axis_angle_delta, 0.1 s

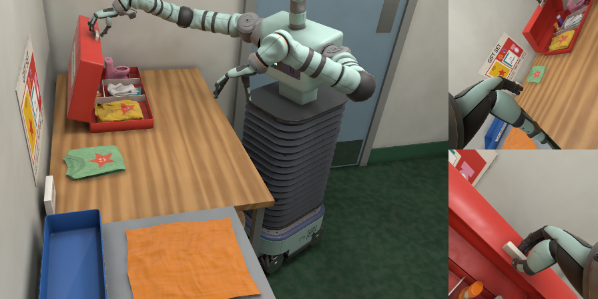R 653 -518 1085, 29 -13 -95, 87 -38 32, 19, tips 13 26 103, 18 55 104, 3 59 104. L 586 224 1102, 11 0 -99, -70 71 -8, 81, tips 12 11 103, 18 -89 104, 4 -89 106. Base. Camera 1388 1075 1671, -57 -62 -55, -76 64 7

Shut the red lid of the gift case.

right position: -0.5 0.2 -0.1; rotation: -0.38 -0.93 0.00 1.0; gripper: 1.6; thumb: 0.0 0.1 0.0; index: 0.0 -0.1 0.0; middle: 0.0 -0.1 0.0
left position: 0.0 0.0 0.0; rotation: -1.00 0.01 -0.02 0.1; thumb: 0.0 -0.1 0.1; index: 0.0 0.1 0.0; middle: 0.0 0.0 0.0
base: 0.0 0.0 0.0
